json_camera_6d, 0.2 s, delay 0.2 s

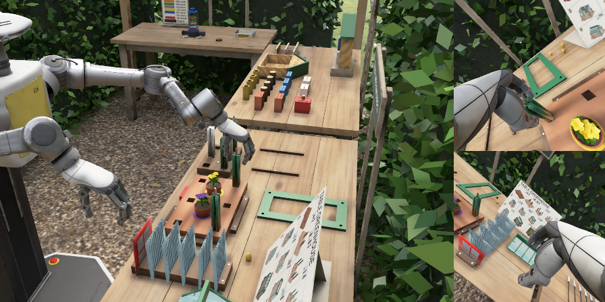R -283 145 1037, 1 88 48, 99 6 -13, 68, tips 12 9 134, 25 93 136, 6 93 136, -11 93 132. L 36 28 1565, 2 86 51, -97 -10 21, 41, tips 14 -22 134, 25 -79 135, 7 -80 136, -11 -79 131. Base. Camera 926, -1 -88 -48
{"right": {"position": [-0.283, 0.145, 1.037], "rotation": [0.145, -0.478, 0.866, 0.989, 0.060, -0.133], "gripper": 0.068, "thumb": [0.012, 0.009, 0.134], "index": [0.025, 0.093, 0.136], "middle": [0.006, 0.093, 0.136], "ring": [-0.011, 0.093, 0.132]}, "left": {"position": [0.036, 0.028, 1.565], "rotation": [-0.232, 0.501, -0.834, -0.972, -0.103, 0.209], "gripper": 0.041, "thumb": [0.014, -0.022, 0.134], "index": [0.025, -0.079, 0.135], "middle": [0.007, -0.080, 0.136], "ring": [-0.011, -0.079, 0.131]}, "base": [0.000, 0.000, 0.000]}

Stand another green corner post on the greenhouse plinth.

{"right": {"position": [-0.283, 0.145, 1.037], "rotation": [0.145, -0.477, 0.867, 0.989, 0.060, -0.133], "gripper": 0.068, "thumb": [0.012, 0.009, 0.134], "index": [0.025, 0.093, 0.136], "middle": [0.006, 0.093, 0.136], "ring": [-0.011, 0.093, 0.131]}, "left": {"position": [0.033, -0.029, 1.544], "rotation": [-0.232, 0.501, -0.834, -0.972, -0.103, 0.209], "gripper": 0.041, "thumb": [0.014, -0.022, 0.134], "index": [0.025, -0.079, 0.135], "middle": [0.007, -0.080, 0.136], "ring": [-0.011, -0.080, 0.131]}, "base": [0.000, 0.000, 0.000]}
